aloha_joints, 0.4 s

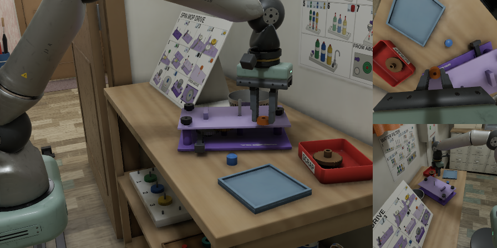R joints 28 31 13 80 -7 69 -56, 585 -185 895, 0 0 -100, -67 74 0, 27. Torso joints 354. Base. Camera 128 -935 1214, 32 88 -35, 93 -36 -5
[0.486, 0.544, 0.235, 1.405, -0.124, 1.207, -0.980, 0.24, 0.354, 0.000, 0.000, 0.000]

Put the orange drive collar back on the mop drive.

[0.383, 0.460, 0.259, 1.393, -0.113, 1.304, -0.859, 0.00, 0.354, 0.000, 0.000, 0.000]
